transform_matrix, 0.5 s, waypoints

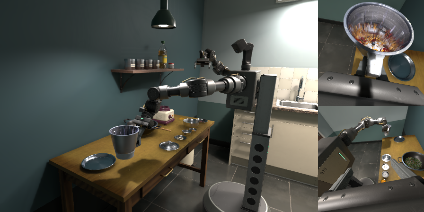R 419 -68 580, -27 83 -49, 95 30 -2, 110. L 444 843 214, 7 69 -72, 99 -10 0, 23. Camera -173 1601 612, 51 -83 -22, -85 -53 2
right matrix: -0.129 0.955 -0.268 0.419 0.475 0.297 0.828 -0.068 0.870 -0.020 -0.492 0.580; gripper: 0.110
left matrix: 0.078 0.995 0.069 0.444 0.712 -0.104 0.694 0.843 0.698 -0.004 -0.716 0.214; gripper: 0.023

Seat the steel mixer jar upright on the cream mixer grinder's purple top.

right matrix: -0.129 0.955 -0.268 0.409 0.474 0.297 0.829 -0.098 0.871 -0.020 -0.491 0.580
left matrix: 0.129 0.982 0.136 0.455 0.687 -0.188 0.702 0.794 0.715 0.003 -0.699 0.225; gripper: 0.000
